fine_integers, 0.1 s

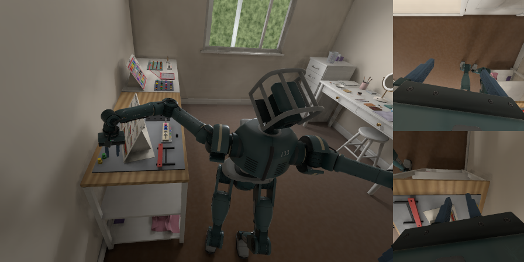R 113 -717 226, 3 -12 -99, 49 -87 12, 34. L 478 328 318, 0 0 -100, 0 -100 0, 110. Base. Camera 776 -276 906, -81 -5 -59, -11 99 7
11273,-71683,22577,29214,7602,56,3372,47818,32753,31819,31407,2,1,11000,0,0,0

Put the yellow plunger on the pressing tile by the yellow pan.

9106,-75346,19249,28386,8769,-1623,3372,47833,32742,31812,31414,3,-2,11000,-16,-4,0
